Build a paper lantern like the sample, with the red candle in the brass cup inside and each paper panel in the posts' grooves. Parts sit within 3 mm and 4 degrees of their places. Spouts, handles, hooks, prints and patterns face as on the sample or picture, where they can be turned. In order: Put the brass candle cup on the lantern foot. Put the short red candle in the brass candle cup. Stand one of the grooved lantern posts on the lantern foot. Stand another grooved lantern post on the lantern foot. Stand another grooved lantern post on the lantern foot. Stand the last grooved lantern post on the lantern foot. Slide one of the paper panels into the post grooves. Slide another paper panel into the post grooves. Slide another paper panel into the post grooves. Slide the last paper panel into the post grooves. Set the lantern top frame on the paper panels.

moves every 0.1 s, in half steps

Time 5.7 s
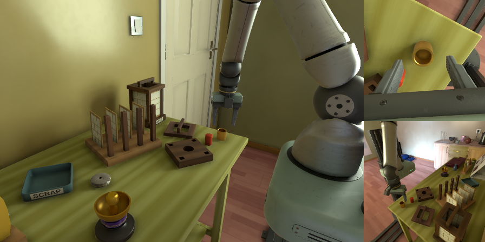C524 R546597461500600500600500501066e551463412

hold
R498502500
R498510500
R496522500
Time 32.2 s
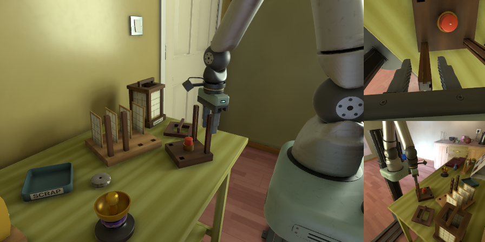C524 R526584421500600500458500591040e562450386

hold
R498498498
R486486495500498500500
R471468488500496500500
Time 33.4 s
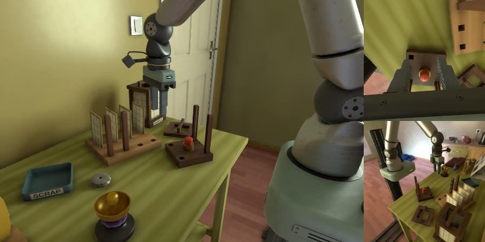C524 R485566413500600500443500582040e551453382

R394500528500486502500e423544514
R397502536500488502500
R409502537500490502500
R425500534500490502500
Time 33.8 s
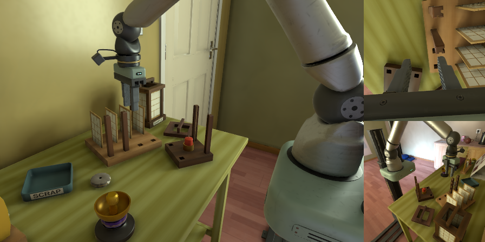C524 R463566419500600500435500576040e535464386

R452502524
R477504510500498500500
R492502503
hold
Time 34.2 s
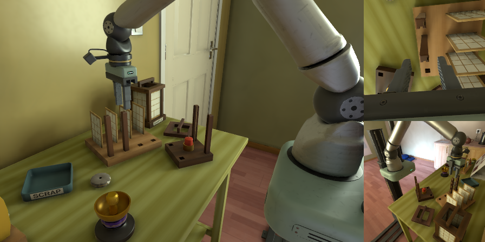C524 R456567423500600500433500574040e530468388

hold
hold
R502516500
R502536500
R500556500
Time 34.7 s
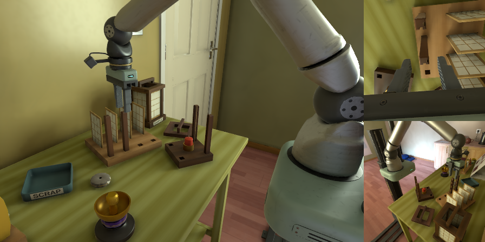C524 R456570423500600500433500574040e529469389

R500564500
R500552500
R500532500500500500460
R500516500
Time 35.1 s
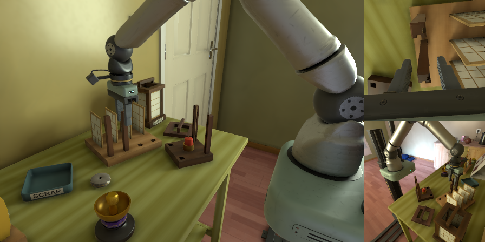C524 R456581423500600500433500574026e525473390

hold
hold
R500500498
R500486498
R500468500
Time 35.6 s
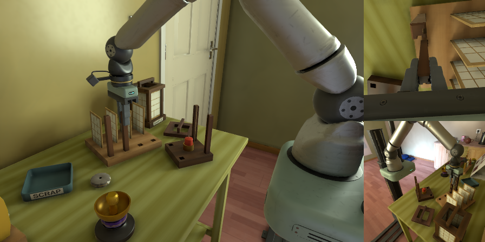C524 R456581423500600500433500574015e525473390

R502452500
R508448499
R529462492500506500500
R555484486500510500500
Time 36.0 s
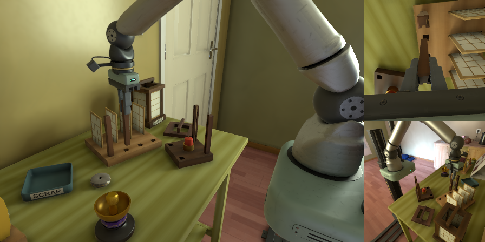C524 R458572422500600500434500575015e530468389

R584496480500514500500e552454474
R604498476500520500500
R614498473500522500500
R616500473500520498500
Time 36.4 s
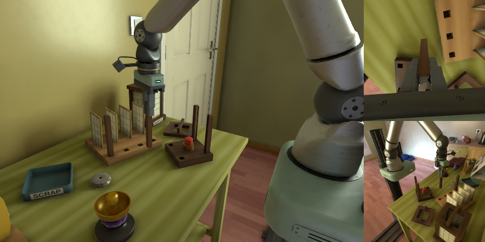C524 R481571417499600500445499584015e545457383

R610506473500520498500
R600512476500518498500
R573520484498514498500
R545526489498508500500
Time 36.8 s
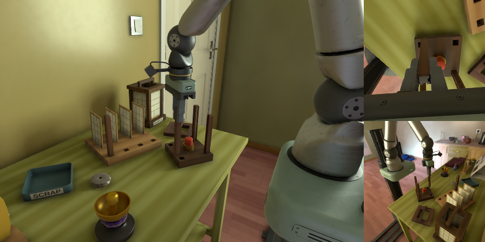C524 R502573412500600500457500590015e557450381

R520520496500504500500
hold
hold
hold
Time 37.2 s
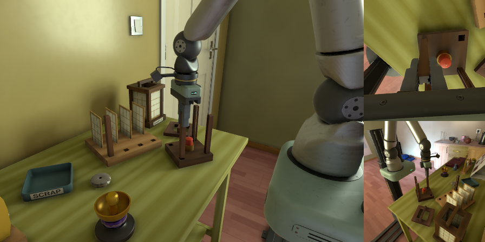C524 R504576412500600500459500591015e558450381

R500502500
R502506502
R502512502
R500516500
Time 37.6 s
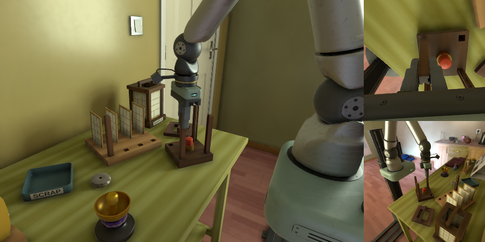C524 R505577412500600500459500591015e557451381

R500524498
R500532498
R498536498
R498532498
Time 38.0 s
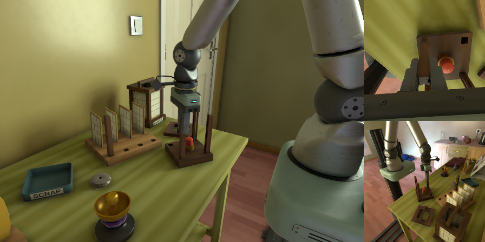C524 R505582412500600500459500591016e553452382

hold
hold
hold
R500512498
R502506498500500500525
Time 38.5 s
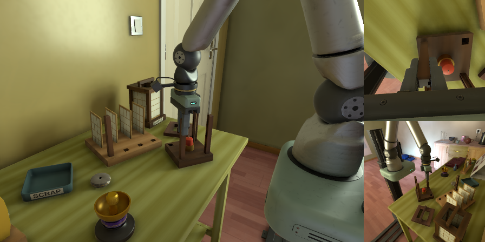C524 R504583412500600500459500591015e552453383

hold
R500504498
hold
R500496500
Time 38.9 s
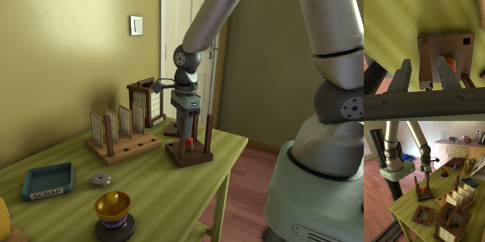C524 R505584411500600500459500591040e552453383

R500484500
R500466500
R500440500
R496424500
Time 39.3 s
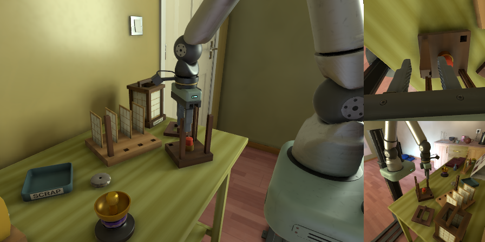C524 R505578411500600500459500591040e558450381

R484438501500498498500
R466462501500494498500
R432484503500490500500
R406496503500486500500e432528501
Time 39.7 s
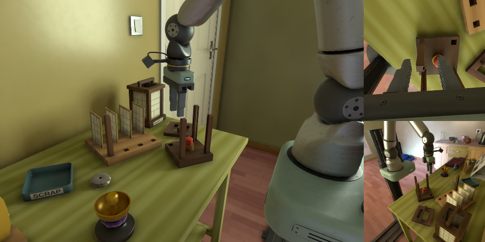C524 R499566411500600500456500590040e559450380

R385502505500482500500
R379502505500482500500
R379500505500482500500
R379502505500482500500
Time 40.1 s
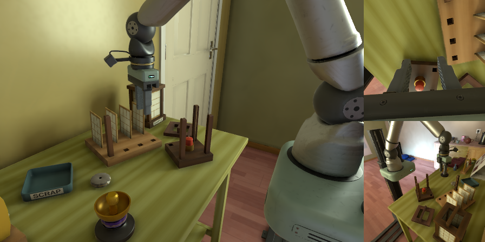C524 R471566412501600500443500582040e541459381

R385502505500482502500
R395502506500484502500
R421502504500488502500
R452504502500494502500
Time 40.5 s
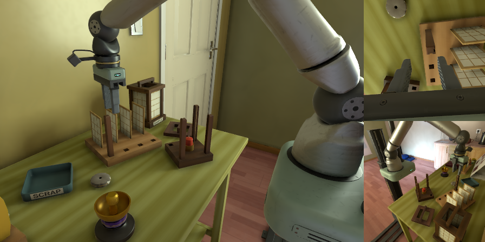C524 R449567413501600500434501575040e526471385

R478502500
hold
R500500500
hold
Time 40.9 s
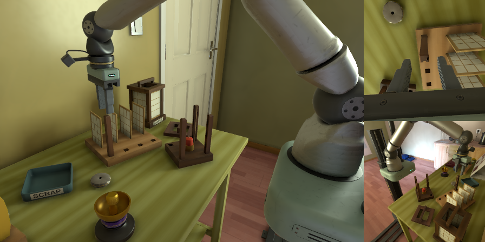C524 R446567413500600500433500574040e524473385

R500502500
R500516500500498500500
R500534500
R500554500
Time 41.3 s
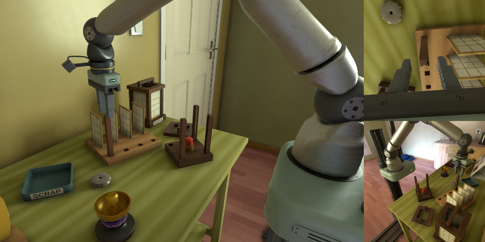C524 R446572413500600500433500574040e523474386

R500564500
R500552500e482520497
R500532502502500500460
R502516500
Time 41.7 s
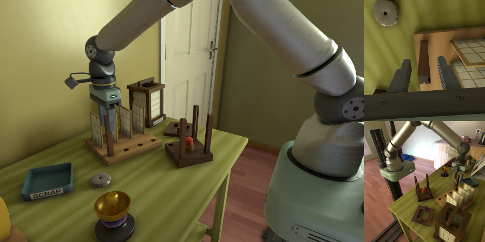C524 R446582413500600500432500574026e520478385

hold
R500500500
R500498500
R500484500
R500466500
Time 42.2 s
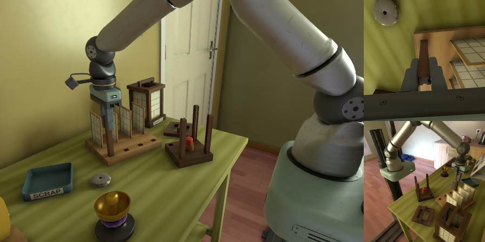C524 R446581413500600501433500574015e520478385

R500452500500502500500
R506448502498506500500
R519462508500522500500
R537484515500540500500
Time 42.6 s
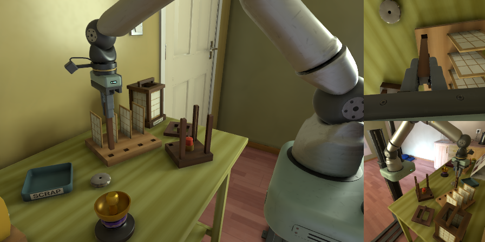C524 R447571414500600500436500577015e524473384

R555496520500560500500
R570500528500576500500
R576500530500584500500
R576500532500584498500
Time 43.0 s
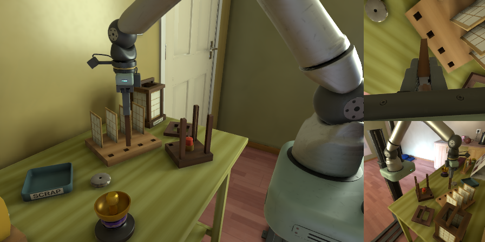C524 R462571420499600500488499599015e531466382

R578500532498584498500e527476484
R578500532500586500500
R576500530500586500500
R576500530500584500500
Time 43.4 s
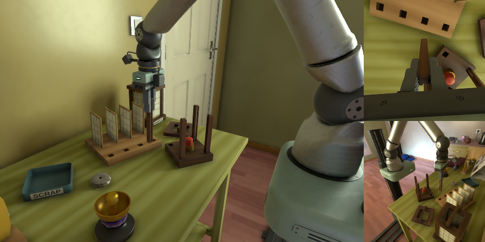C524 R479571427500600500551500586015e537461380

R572504530500580498500
R566512527500574498500
R549522520500554500500
R531526512500532500500
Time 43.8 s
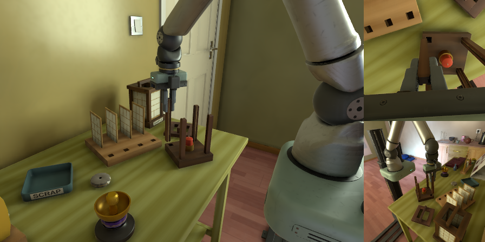C524 R493573433500600500588500548015e541459379

R514518505500516500500
hold
hold
R500500500
hold
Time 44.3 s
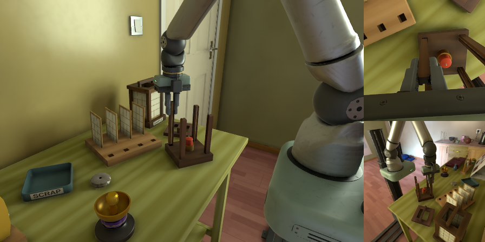C524 R495576433500600500591500541015e540459380

R502504500
R502508500
R500512500
R500516500
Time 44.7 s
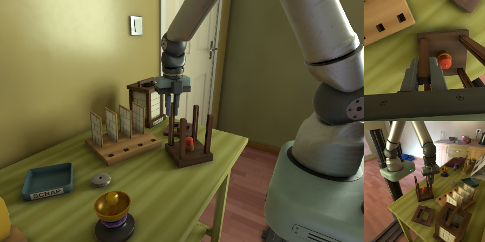C524 R495577433500600500591500542015e539460380

R500526500
R498534500
R498536500
R498530500e478516500
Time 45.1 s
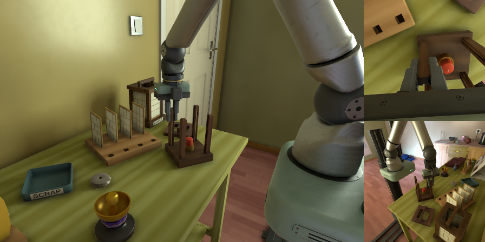C524 R495582433500600500591500541015e536462381

R500526500e482514499
Re488510503
R500518498
hold
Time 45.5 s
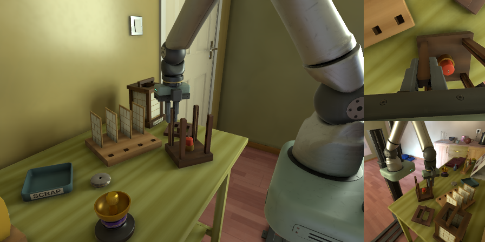C524 R495583433500600500591500541015e535463381

hold
R498512498
R498508498500500500525
R498506498
hold
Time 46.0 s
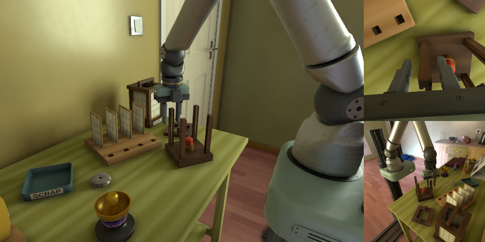C524 R494584433500600501591500541040e535463380

hold
R500496500
R500484500
R500466500
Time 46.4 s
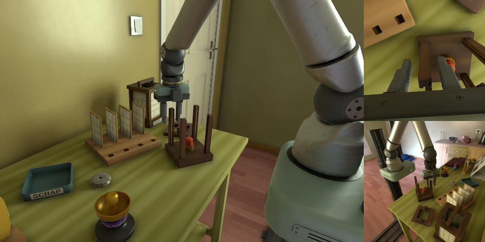C524 R494582433500600500591500541040e536462380

R500438500
R498418500
R494422500500498498500
R482442503500496498500
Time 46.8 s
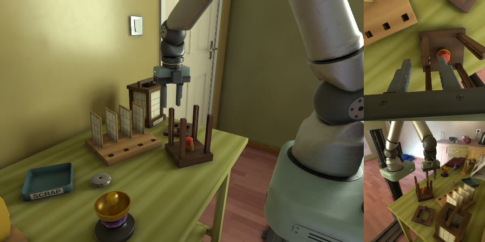C524 R494567433500600501591500542040e544457377

R451470506500492500500
R423490510500488500500
R399500512500482500500
R387502513500480500492
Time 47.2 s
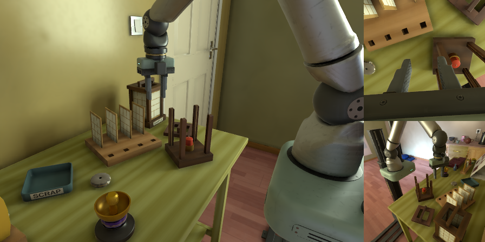C524 R481563435500600501588499548040e536462379

R384504515500480500500
R382512515500480500500e428572524
R389532513500482502500e428582528
R399554512500484502500e433586533
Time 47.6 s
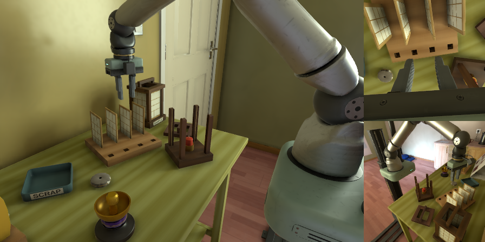C524 R453566438501600500578499562032e520478385

R427554510500488502500e450572528
R455540507500492502500
R480520502
hold
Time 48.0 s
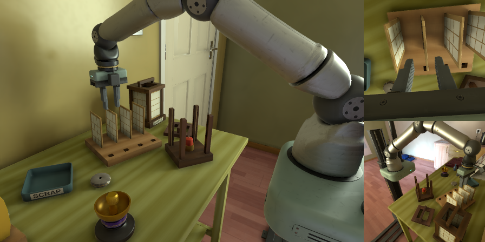C524 R442574439500600500574500567032e512489389

hold
R500500500
R500502500
R500514500
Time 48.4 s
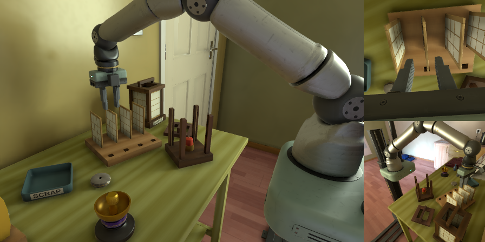C524 R442575439500600500574500567032e512489389

R498526500
R498542502
R500550500
R500542500
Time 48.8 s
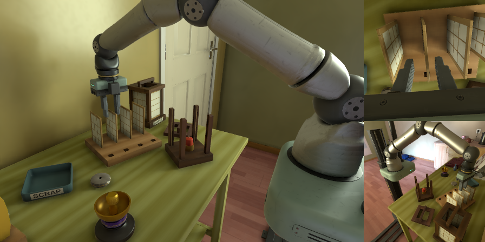C524 R441583439500600500574500567032e510493390

R500526500500500500468
R502512500
hold
R500500500
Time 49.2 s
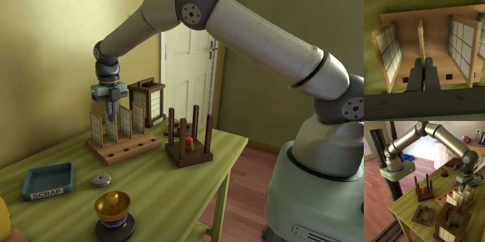C524 R442586439500600500574500567003e510494390

R500498500
R500486500
R500470500
R502440500
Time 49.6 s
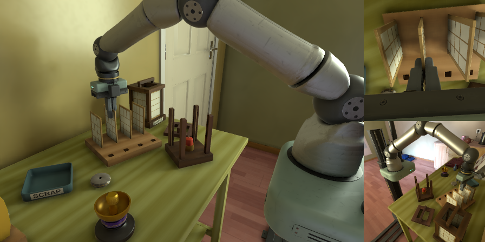C524 R442582439500600500574500567003e510493390

R508414499
R527396490500504500500
R550392482500508500500
R576390472500512498500e568410455
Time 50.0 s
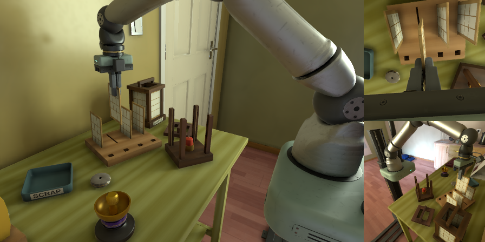C524 R447562437499600500576500565003e519479386

R595396467500514498500e582406450
R603418462500516498500e592412455
R607444464498516498500e595424461
R609472464498516498500
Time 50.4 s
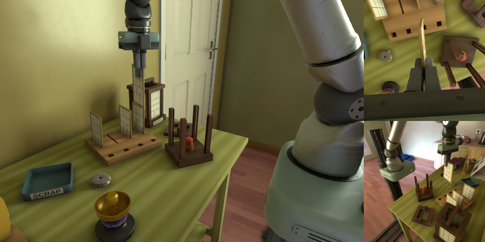C524 R472543429500600500584500555003e538460376

R607490462500516498500
R605498462500516500500
R601502464500516500500
R582502472500514498500
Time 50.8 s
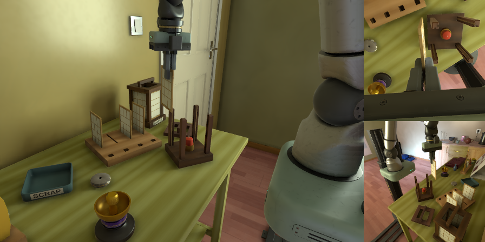C524 R492543422499600500589501545003e561449373

R560502479500510498500
R533508489
R512512497
R500510500
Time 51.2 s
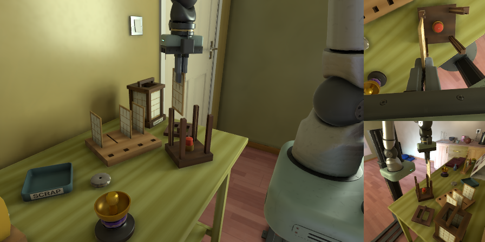C524 R501544419500600500591500541003e569446374

hold
hold
hold
R500502500
hold
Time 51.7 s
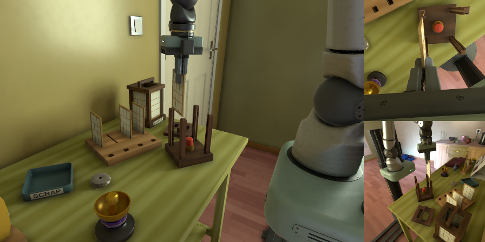C524 R501545419500600500591500541003e569446374

R500504500
R500508500
R500516500
R500524500
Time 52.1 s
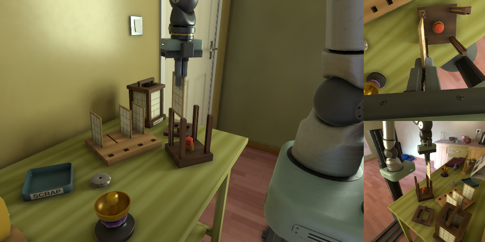C524 R501547419500600500591500541003e568447374

R500542500
R500560500
R500574500
R500582500
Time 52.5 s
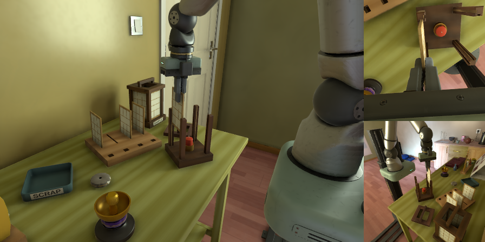C524 R501559419500600500591500541003e560449373

R500586500e438526497
R500582500
R500566500
R502550500
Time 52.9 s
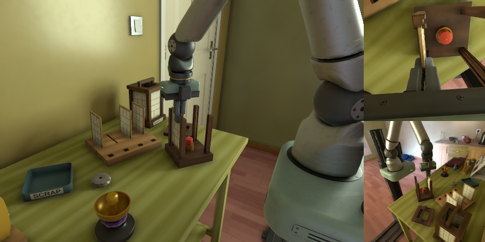C524 R501576419500600500591499541003e548455373

R500532500
R500516500
R500506500
hold
hold
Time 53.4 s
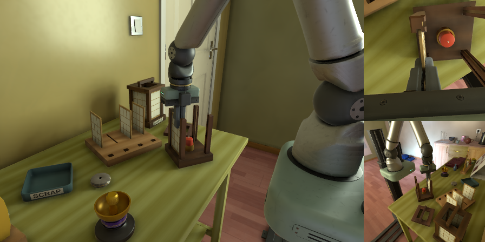C524 R501581419500600500591500541003e544456374

R500502500500500500529
hold
R500500500
hold
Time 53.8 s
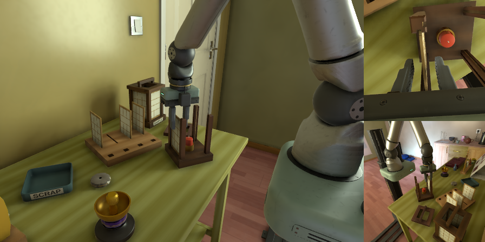C524 R501581419500600500591500541032e544457374

R500492500
R500478500
R500458500
R498440500
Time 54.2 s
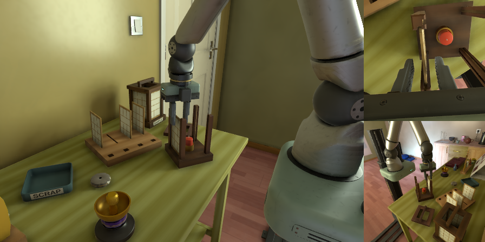C524 R501578419500600500591500541032e548455374

R488442503
R469464506500496500500
R443486510500492500500
R415496513500490500500
